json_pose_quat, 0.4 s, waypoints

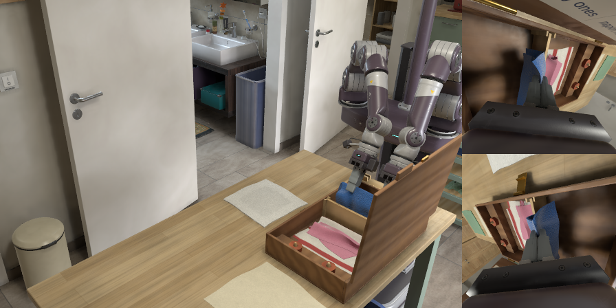R 529 126 129, 52 1 -85, -85 0 -52, 5. L 529 240 127, 52 1 -85, 85 -1 52, 5. Base. Camera 1706 788 953, -61 -64 -47, -73 69 0
{"right": {"position": [0.529, 0.126, 0.129], "rotation": [0.194, -0.681, 0.681, -0.187], "gripper": 0.005}, "left": {"position": [0.529, 0.240, 0.127], "rotation": [0.189, 0.681, 0.679, 0.196], "gripper": 0.005}, "base": [0.000, 0.000, 0.000]}

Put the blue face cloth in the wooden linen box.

{"right": {"position": [0.534, 0.126, 0.107], "rotation": [0.199, -0.680, 0.679, -0.194], "gripper": 0.000}, "left": {"position": [0.535, 0.240, 0.106], "rotation": [0.192, 0.680, 0.677, 0.203], "gripper": 0.000}}
